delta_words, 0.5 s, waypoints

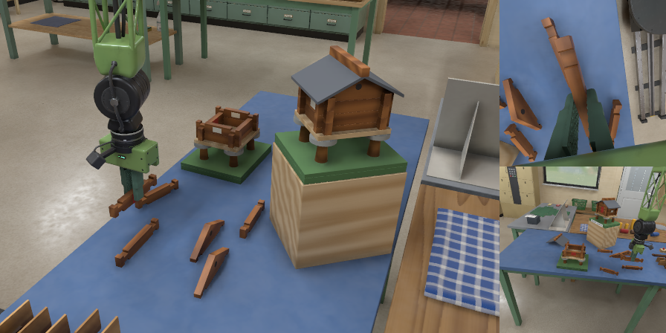R -234 585 891, 0 100 0, -91 0 41, 13. Base. Camera 676, 1 49 87, 100 -2 0

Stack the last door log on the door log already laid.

R right 95 up 59 away 150 close 13 B500500500
